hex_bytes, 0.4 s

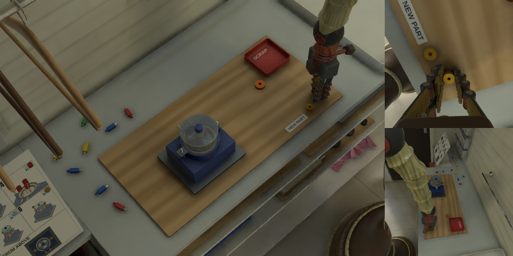R 285 1529 1097, 0 100 -1, -38 1 92, 20. Camera 1563, -5 84 54, 100 7 0

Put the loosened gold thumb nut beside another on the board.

7FF7FB8048037FA801C13
